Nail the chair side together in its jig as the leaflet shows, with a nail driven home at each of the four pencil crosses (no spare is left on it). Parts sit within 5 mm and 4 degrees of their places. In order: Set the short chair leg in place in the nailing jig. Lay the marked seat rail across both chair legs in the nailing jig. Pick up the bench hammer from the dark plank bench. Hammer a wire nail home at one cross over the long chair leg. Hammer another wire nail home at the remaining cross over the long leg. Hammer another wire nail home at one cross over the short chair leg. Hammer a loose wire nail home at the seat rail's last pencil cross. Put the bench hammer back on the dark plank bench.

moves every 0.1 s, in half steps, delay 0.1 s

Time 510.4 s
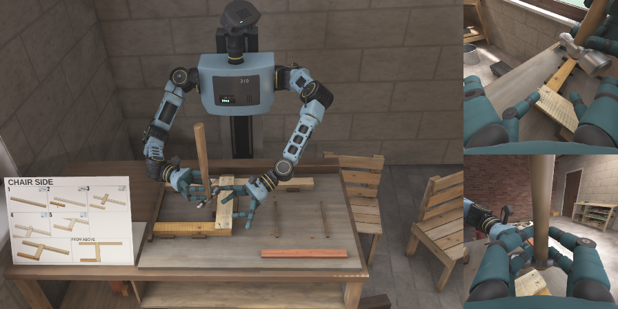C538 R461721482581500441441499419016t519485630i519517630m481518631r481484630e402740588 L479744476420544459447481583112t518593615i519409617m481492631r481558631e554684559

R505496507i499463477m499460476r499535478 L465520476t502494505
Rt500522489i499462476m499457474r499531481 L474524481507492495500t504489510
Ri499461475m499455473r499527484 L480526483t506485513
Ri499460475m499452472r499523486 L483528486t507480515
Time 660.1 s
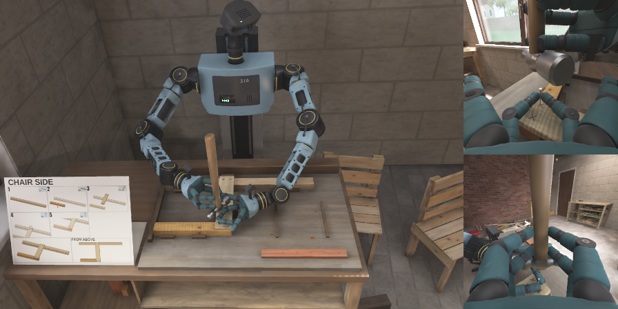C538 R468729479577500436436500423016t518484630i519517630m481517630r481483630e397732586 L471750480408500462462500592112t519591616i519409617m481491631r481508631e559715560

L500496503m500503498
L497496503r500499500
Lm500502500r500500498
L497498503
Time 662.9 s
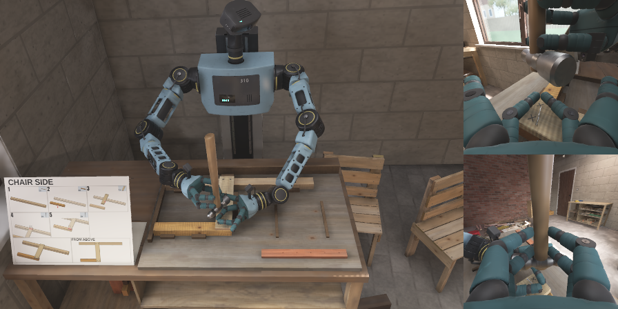C538 R468729480577500436436500423016t518484630i519517630m481517630r481483630e397732586 L470750480408500462462500592112t519591616i519409617m481491631r481507631e558715560

R500486503 Lr500501500
R499472504
R492454503
R479440506500496500500 L503496505
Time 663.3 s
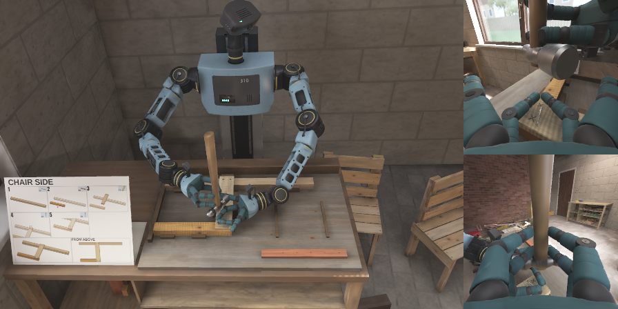C538 R468726480577500436436500423016t518484630i519517630m481517630r481483630e396731586 L470750480408500462462500592112t519591616i519409617m481492631r481508631e558715560

R458434506500494500500 L509496505500504497500
R441436507500490500500 L513496506502506494500
R441448507498490499500 L518496507502508491500
R454462508 L521496510502508491500
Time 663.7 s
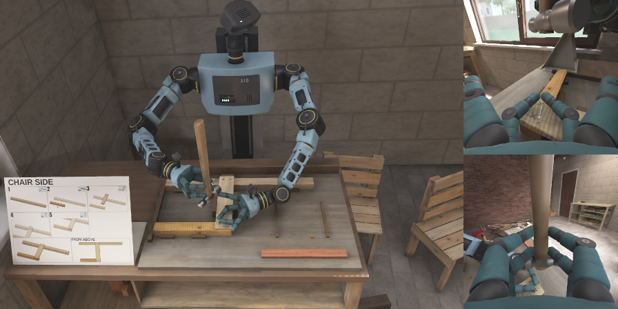C538 R459715480580500440440500420016t518484630i519517630m481517630r481483630e391725586 L472750481406503465465500594112t519591616i519409617m481492631r481508631e559713559

R475476505499496502500 L522494508502510491500
L523494510503510490500
L520494507505510488500
L515498507506512484500
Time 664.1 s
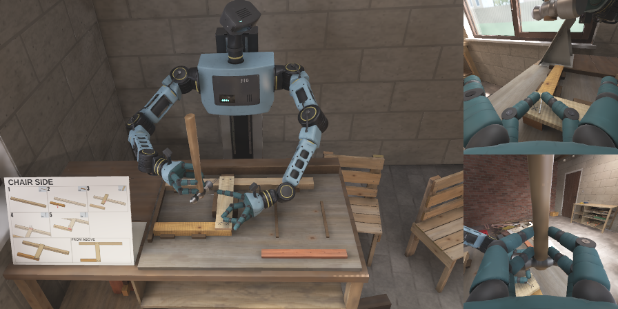C538 R456712481581500442442499419016t518484630i519517630m481517630r481483630e390724586 L475749482405509470469500595112t519591616i519409617m481492631r481508631e560710559

L510500503507512480500
L503502503505512475500
L502502501505510478500
L500500503504508483500
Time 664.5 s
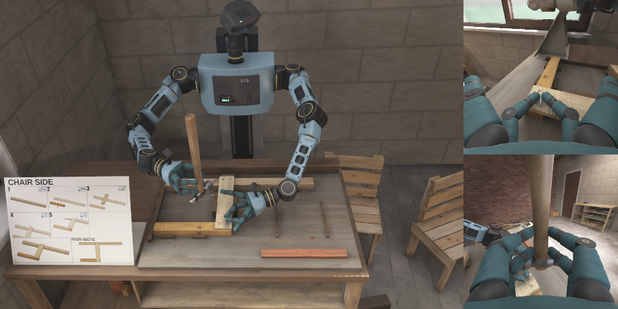C538 R456712481581500442442499419016t518484630i519517630m481517630r481483630e391724586 L477750482405521477476500597112t519591616i519409617m481492631r481508631e559705558

L502498501502504489500
hold
L502498504
hold
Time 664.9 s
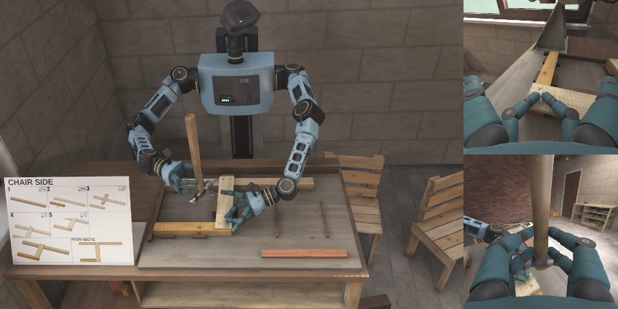C538 R456712481581500442442499419016t518484630i519517630m481517630r481483630e391724586 L476751482406528480479500598112t519591616i519409617m481492631r481508631e556703558

hold
Lm500504498r500496498
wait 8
L502500504
hold
L502502504501500498500
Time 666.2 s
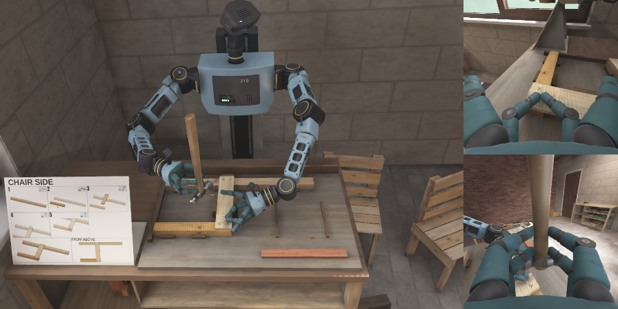C538 R456712481581500442442499419016t518484630i519517630m481517630r481483630e391724586 L477751482406528480479500598112t519591616i519409617m481493630r481507630e556702557

L502504504
L500504503501500496500
L499504504
Rt501525487i499464478m499462475r499536478 L499504504
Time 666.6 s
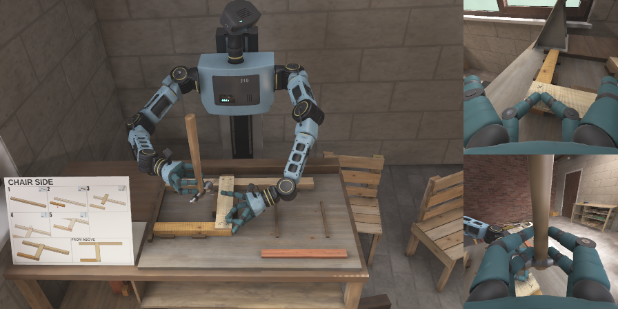C538 R456712481581500442442499419016t518484630i519517630m481517630r481483630e391724586 L477752482407530480479499598112t519591616i519409617m481493630r481507630e555703557

L500502506500500497500
hold
L502498504
hold
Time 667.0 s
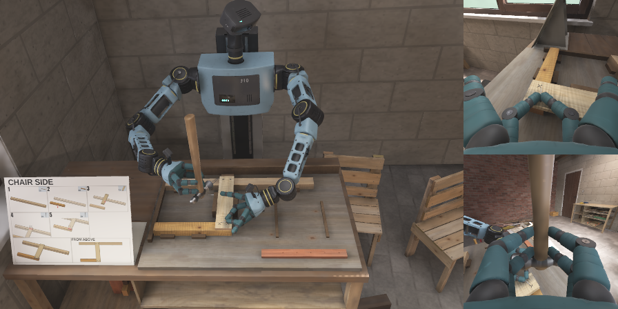C538 R456712481581500442442499419016t519484630i519517630m481517630r481483630e391724586 L476753482407531480479500598112t519591616i519409617m481493630r481507630e555702557

hold
hold
L502498504
L502500504
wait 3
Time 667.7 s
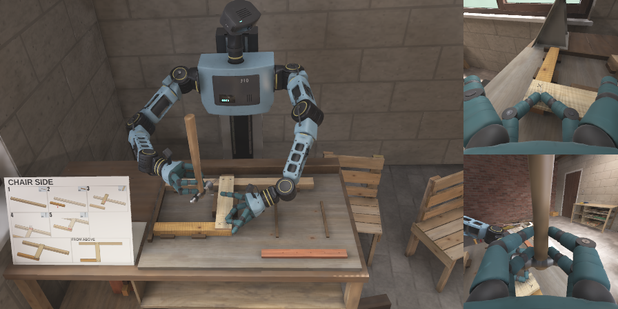C538 R456712481581500442442499419016t519484630i519517630m481517630r481483630e391724586 L476753482407531480479500598112t519591616i519409617m481494630r481506630e554703557

L502498507501498498500m500503499r500497498
L502498507500494497500m500504498r500496497
L501498508501490496500r500496497
L501498511501486493500m500504498r500496497
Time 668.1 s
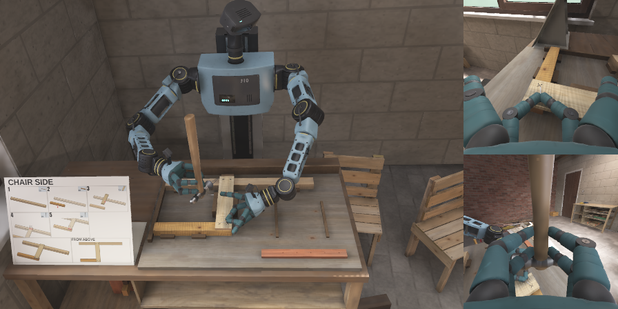C538 R456712481581500442442499419016t519484630i519517630m481517630r481483630e391724586 L476753482408532479478499597112t519591616i519409617m481495629r481505629e555702557

L500498513502484491500r500498499
L500498513502484491500r500499500
L501498511504484493500
L501498511504484493500m500501500r500500501
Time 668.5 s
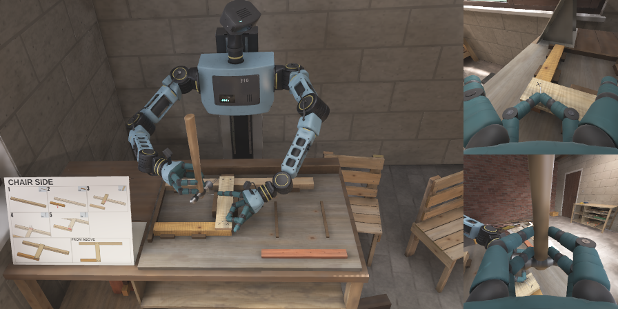C538 R456712481581500442442499419016t519484630i519517630m481517630r481483630e391724586 L476753483411536471469500595112t519591616i519409617m481495629r481504628e560697558

L500498513504484493500m500500501
L500498513504484493500m500498501r500500501
L501498511502482494500
L500498513502482494500
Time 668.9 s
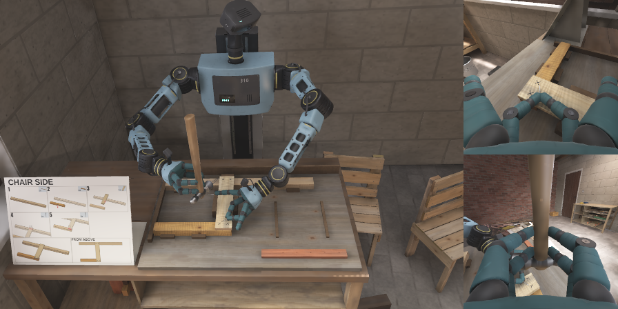C538 R456712481581500442442499419016t519484630i519517630m481517630r481483630e391724586 L476753485417541463459499591112t519591616i519409617m481495629r481505629e563693559

L501498514502480494500
L501498514502480494500m500502498
L501500514504480495500m500504498r500500499
L500500513504480495500m500504498
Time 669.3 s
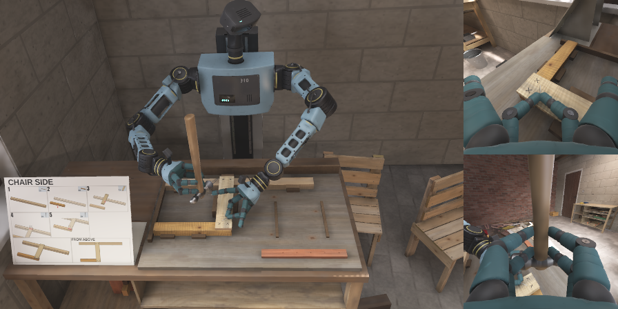C538 R456712481581500442442499419016t519484630i519517630m481517630r481483630e391724586 L476753486423545454448500586112t519591616i519409617m481494629r481505630e567692560

L500500513505480494500r500499499
L500498513505482494500m500502500
L501498511504484495500m500500501
L502498510501488496500
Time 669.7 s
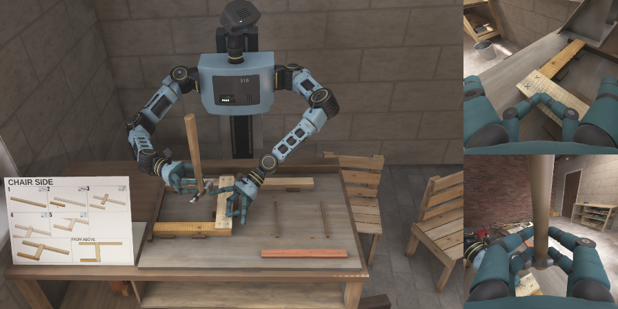C538 R456712481581500442442499419016t519484630i519517630m481517630r481483630e391724586 L476753488432549446437499578112t519591616i519409617m481496629r481505629e570694560

L502500507500492497500m500500501r500499500
Lm500499500
hold
Lm500499499
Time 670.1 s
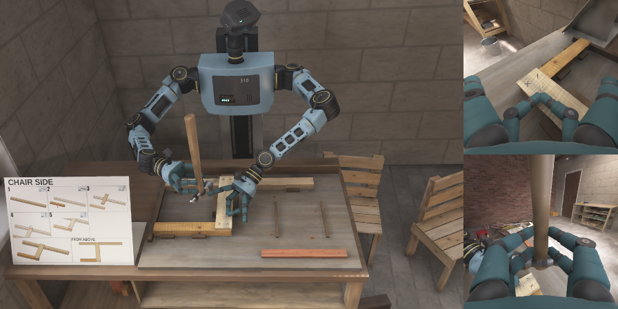C538 R456712481581500442442499419016t519484630i519517630m481517630r481483630e391724586 L476753489435550443434500575112t519591616i519409617m481496630r481505629e571696560

Lm500499499
hold
L500500506500496500500m500500499r500501500
L501500508500492500500m500501500
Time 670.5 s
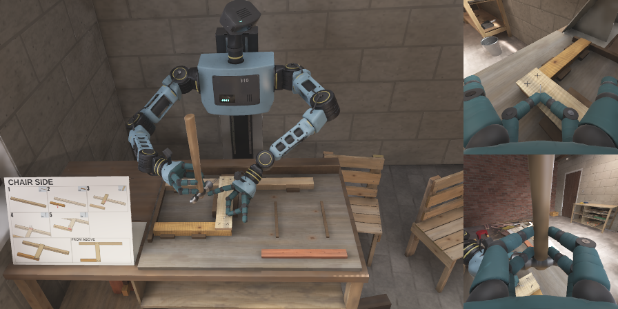C538 R456712481581500442442499419016t519484630i519517630m481517630r481483630e391724586 L476753489435550443434500575112t519591616i519409617m481495629r481504629e571696560

L501500511502486501500
L501500514503482500500m500502501r500502501
L503500515501480498500m500502502r500503502
L503500515501478498500m500503502
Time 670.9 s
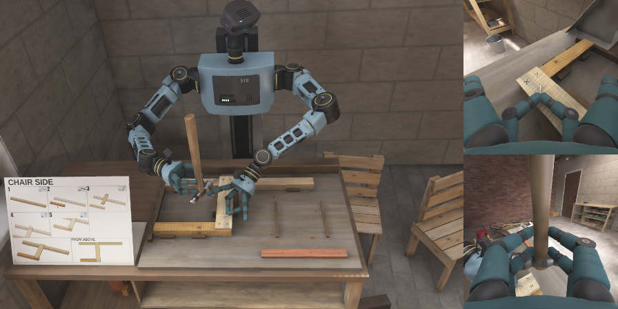C538 R456712481581500442442499419016t519484630i519517630m481517630r481483630e391724586 L476753490441551438427499569112t519591616i519409617m481495629r481505629e572700561

L503500515501478498500
L500502516501478498500m500502499r500499500
L500502516501480498500m500500498r500498499
L500502516503480500500m500495499
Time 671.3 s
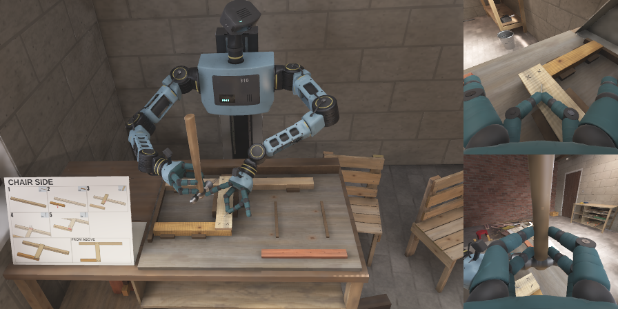C538 R456712481581500442442499419016t519484630i519517630m481517630r481483630e391724586 L477753492449552431420500559112t519591616i519409617m481496631r481507630e572702561

L501502517503480500500m500494499r500497498
L503502518501482498500m500494499r500497498
L502500520500484500500m500496499r500498498
L500500521500488500500m500500499r500500499
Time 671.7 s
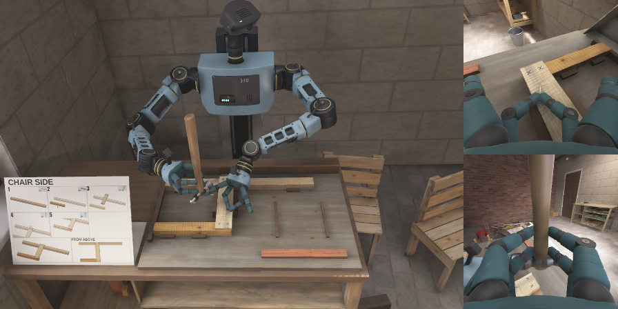C538 R456712481581500442442499419016t519484630i519517630m481517630r481483630e391724586 L477753494458553426413500549112t519591616i519409617m481492629r481504629e570704560

L500500521500490500500m500504500r500501501
L502500523500490500500m500506501
L502500523500490500500m500506501r500501501
L502500523500490500500m500506501
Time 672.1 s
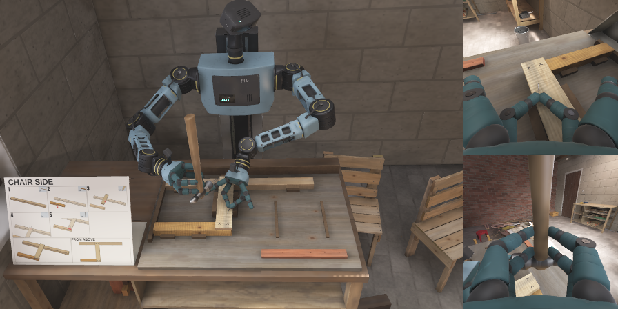C538 R456712481581500442442499419016t519484630i519517630m481517630r481483630e391724586 L477753497464553423410500543112t519591616i519409617m481493629r481504628e569705560

L500500521500490500500m500507500
L500502521500490500500m500506499
L502502523500492500500m500505497
L502502523502492501500m500500498
